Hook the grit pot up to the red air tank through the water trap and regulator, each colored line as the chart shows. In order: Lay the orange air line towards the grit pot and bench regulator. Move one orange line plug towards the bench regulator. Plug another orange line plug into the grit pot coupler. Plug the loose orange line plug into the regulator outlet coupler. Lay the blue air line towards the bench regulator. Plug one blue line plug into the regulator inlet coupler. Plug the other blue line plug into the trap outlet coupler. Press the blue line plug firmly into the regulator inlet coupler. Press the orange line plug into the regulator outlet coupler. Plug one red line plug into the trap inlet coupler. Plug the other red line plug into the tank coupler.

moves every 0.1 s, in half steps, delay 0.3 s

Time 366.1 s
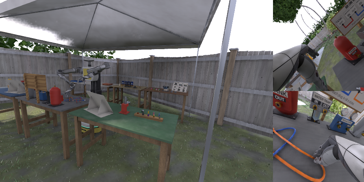C511 R185641769515598486425502433000t517541636i527555636m507554635r489547560e138529797 L277564714489587451546548575104t509510633i526388635m506387635r489457578e371488761

Rt502514496 L476512499502510496500t501491501i500508501m500507500
Rt502514495 L456526494501518494500t502489500i500510500m500510500
Rt502514495 L435540491501526494500t502490500i500510500m500511500e461526452
R497500501t502514495 L426548489502532492500t502491500i500509500m500511500e457544451
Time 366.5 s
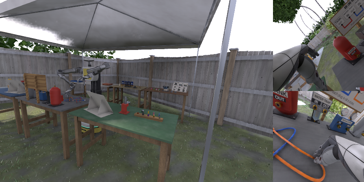C511 R185640769515598486425502433000t517541636i527555636m507554635r489547560e138529797 L275564713489587452548547574101t509507634i526390636m506389635r489457571e370488760

Rt502514496 L419550488502534492500t502491500i500510500m500511500e459552451
Rt502514496 L419550488500534491500t502490500i500510500m500511500e450552452
Rt502514496 L418550490498536490500t502489500i500510500m500510500e449544453
Rt502514496 L418548490498536490500t502490500i500510500m500510500e449546458
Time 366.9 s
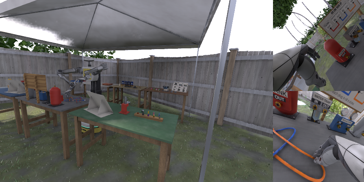C511 R185641769515598487425502433000t517541636i527555636m507554635r489547560e138529797 L261574711485588456564543564074t511494634i526404636m506403635r489457571e362493752

Rt502514496 L418550490497536492500t502490500i500510500m500511500e449558462
Rt502514496 L423550494499536493500t501491500i500510499m500511500e451560468
Rt502514496 L428548501500534491500t501491500m500511500e444550469
Rt502514496 L437546512502534492500t501492500i500506500m500505500e441532471
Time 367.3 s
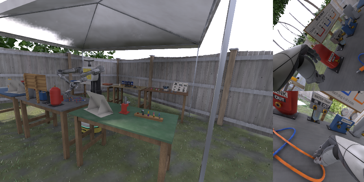C511 R185641769515598486425502433000t517541636i527555636m507554635r489547560e138529797 L244585708481590460582537544048t513481634i526417636m506417635r489457571e352503742

Rt502514496e500504500 L440546524503536493500t500498500i500504500m500504500e435514473
Rt502514495 L444544533504536491500t500498500i500504500
Rt502514495 L449540537505534489500t500494499m500505499r500500499
Rt502514495 L453540542503532488500t500500501i500501500m500501500r501500500
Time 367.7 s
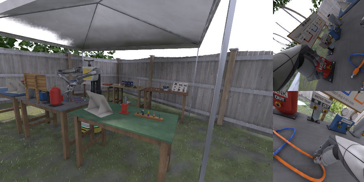C511 R185641769515598486425502433000t517541636i527556636m507554635r489547560e138529797 L229596709478591466593531522028t515471634i526426635m506428635r489457571e340513735

Rt502514496 L454542544504534487500t500498500i500501500m500501500r500500501
Rt502514496 L454542544504534487500t500502500m500498500r500500501
Rt502514496 L453542542504532487500
Rt502514496 L454544544502532486500t500501500
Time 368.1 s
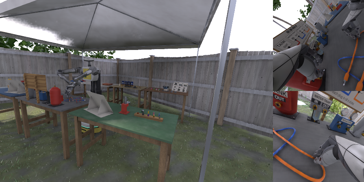C511 R185641769515598486425502433000t517541636i527555636m507554635r489547560e138529797 L218606717478594474597523498023t515469634i526429635m506431635r490457571e322509730

Rt502514496 L454542544501532485500
Rt502515495 L458538542500530487500
Rt502517494i497490496m499495497 L465532536499526488500
Rt502519493i496489496m499494497 L473524529500520491500
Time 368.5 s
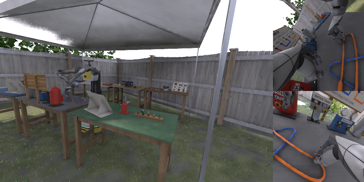C511 R185641769515598486425502433000t517541636i527555636m507554635r489547560e138529797 L208616726482597482596513474024t515470634i526430635m506429635r489457572e295502729

Rt502521492i496488495m499493496 L484514519501512494500
Rt503523491i495487495m500492496 L492508512499506497500
Rt503525490i495486494 L497504505
Rt503522492i496487495m500493496 L500500504
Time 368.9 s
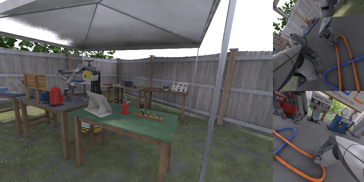C511 R185641769515598486425502433000t517541636i527555636m506554635r489547560e138529797 L201623733486598485590506458024t515470634i526430635m506429635r489457572e274500734

Rt502515495i497490496m499496498 L501498503500500500500
Rt501513496i497491497m499497499
Rt502514496i497491497
Rt502516494i497490496m500495497
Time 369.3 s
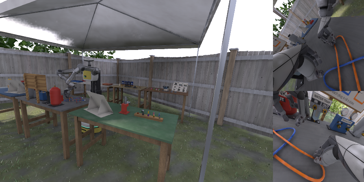C511 R185641769515598486425502433000t517542635i527555636m507554635r489547560e138529797 L200624734487598484590505456024t515470634i526430635m506429635r489457572e270501735

Rt502515495i497491497m500496498
Rt502517495i497492497m500495498
Rt502514496i498495498m499497499 L504500502
Rt502514495
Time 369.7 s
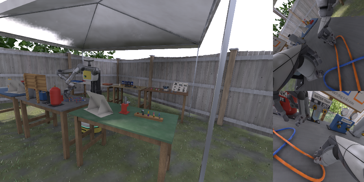C511 R185641769515598486425502433000t517541635i526553635m507554635r489547560e138529797 L200624734487598484590505456024t515470634i526430635m506429635r489457572e270501735

Rt501512496m499496498 L504498502
Rt501512496m500496498
Rt501512496 L502498501
Rt501513496
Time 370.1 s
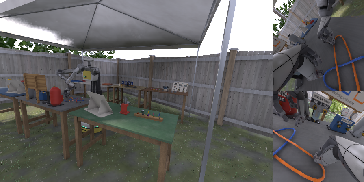C511 R185641769515598486425502433000t517543635i525549634m506554635r489547560e137529797 L201624734487598484590505456024t515470634i526430635m506429635r489457572e270501735

Rt501513496
Rt501513496 L501500503
Rt501512496 L498514499501496498500
Rt501512496 L495530497499492497500
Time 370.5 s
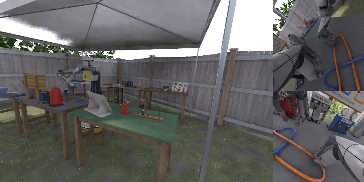C511 R185641769515598486426502433000t517543635i525550634m507553635r489547560e137529797 L201624734487598484590505456024t515470634i526430635m506429635r489457572e271501735

Rt501512496 L494542495498490499500
Rt501512496 L495546493498490499500
Rt501513496 L496548494498492499500
Rt501513496 L496544494
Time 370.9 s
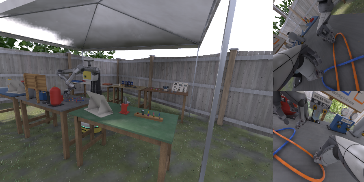C511 R185641769515598486426502433000t517543635i525550634m507553635r489547560e138529797 L200629733489598484591504459024t515470634i526430635m506429635r489457572e269504735

Rt501513496 L497534496
Rt501512496 L498522499
Rt501512496 L500512500
Rt501512496
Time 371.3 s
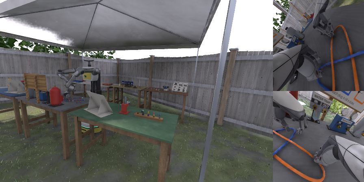C511 R185641769515598486426502433000t517543635i525550634m507553635r489547560e137529797 L199639731490598483593503464024t515470634i526430635m506429635r489457572e268514735

Rt501512496
Rt501513496
Rt501512496 Lt500499500i500501500m500501500
Rt501512496 Lt501495500i500504500m500504500
Rt501512496
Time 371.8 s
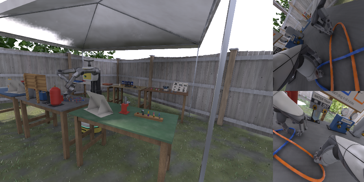C511 R185641769515598486426502433000t517543635i525550634m507553635r489547560e138529797 L198641731490598483593503464024t515470634i526430635m506429635r489457572e267517735

Rt501512496 Lt501496500i500504500m500504500
Rt501513496 Lt501496500i500504500m500504500
Rt501513496 Li500504500m500504500
Rt501512496 Lt501497500i500505500m500504500
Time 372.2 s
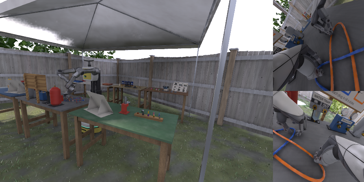C511 R185641769515598486426502433000t517543635i525550634m507553635r489547560e138529797 L198641731490598483593503464016t516465634i526433635m506433635r489457572e267517735

Rt501512496 Lt501497500i500505500m500505500
Rt501512496 Lt501497500i500505500m500505500
Rt501512496 Lt501497500i500505500m500505500
Rt501512496 Lt501496500i500506500m500506500
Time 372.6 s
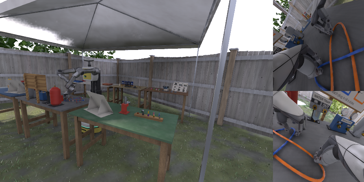C511 R185641769515598486426502433000t517543635i525550634m507553635r489547560e138529797 L198641731490598483593503464007t517461634i526438635m506437635r489457572e267517735

Rt501512496 Lt501495500i499507499m500506499
Rt501512496 Lt500498499i499507498m500507498
Rt501512496 Lt501493498m500505498
Rt501512496 Lt502485495i498509497m500508496r500500498
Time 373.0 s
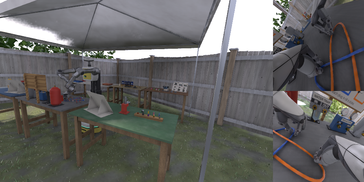C511 R185641769515598486426502433000t517543635i525550634m507553635r489547560e138529797 L198641731490598483593503464004t516462635i527443637m507441637r489457572e267517735

Rt501512496 Lt503477492i496511496m499511494r500500497
Rt501512496 Lt503474491i496512495m499512493r500500497
Rt501512496 Lt502480494i497509497m499509495r500500497
Rt501512496 Lt502482495i497508497m499508496r500500497
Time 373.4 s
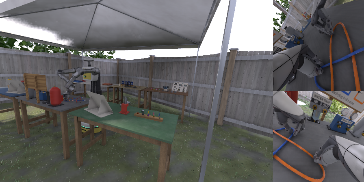C511 R185641769515598486426502433000t517543635i525550634m507553635r489547560e138529797 L198641731490598483593503464003t516463635i527445636m507443637r489457571e267517735

Rt501512496 Lt502481494i497510496m498509495r500500497
Rt501512496 Lt502483495i497509497m499508496r500500497
Rt501512496 Lt502481494i497511496m499509495r500499497
Rt501512496 L501496503t502483495i497510497r500499497
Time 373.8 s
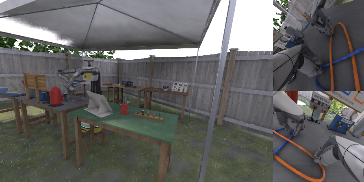C511 R185641769515598486426502433000t517543635i525550634m507553635r489547560e137529797 L198641731490598483593503464003t516462635i526444636m507443637r489457567e267517735

Rt501512496 L501482503t502485495i498508497m499507496r500499497
R498496504500498500500t501512496 L502468501t502485495
R487486509500496500500t501512496 L502464501t502484495r500499498
R472476517499494502500t501512496 L503472504t502482495i498507498m500507497r500498499
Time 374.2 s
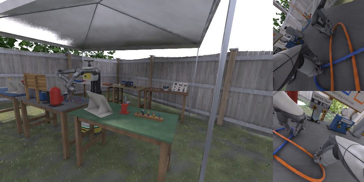C511 R185641769515598486426502433000t517543635i525550634m507553635r489547560e138529797 L198641731490598483593503464003t516463636i526445636m507443637r489456563e267517735

R457468524499492502500t501512496 L501482503t502482495
R449464527500492500500t502514495i498495498m500497498 Lt502482494
R444468529500490500500t502516494i498494498m500496498 Lt502482495i497509497
R441474529500490500500t502518493i498493497 Lt502482495m498508496
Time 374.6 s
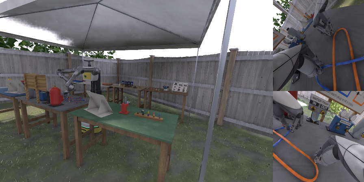C511 R180637771515598487428502431000t517543635i525551635m507552634r489547560e135526799 L198635731490598482593503464002t516463636i526445636m507444636r489454560e268511735

R441480529500492500500t501504499i500503500m500502501r500498503 L502498501t502481494
R441486531500492500500i499502500r500497506e454472558 Lt502481494
R439494530502492501500t501510497i498498499m499499499r500498504e446486576 Lt502480494i497510497
R439498530500492500500t501507498i499498499m500499499r500501499e424520621 Lt502480493
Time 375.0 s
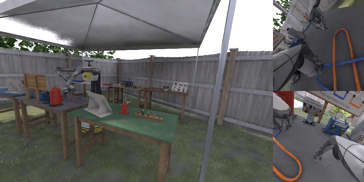C511 R168631777516598488433502426000t518545635i527552635m507552634r489547560e125516809 L198634731490598483593503464002t516463636i526445636m507444636r489453560e268511735

R437502530500494500500t500503499i499498499m500501500r500501499e421542655 Lt502479493m500509495
R433508532500494500500t500503499m500500501r500500502e439542650 Lt502480493i497511496
R434510530498494499500i500498500m500499500r500499504e460532629 Lt502479493
R438512528498494499500e476522606 Lt502479493i497512496
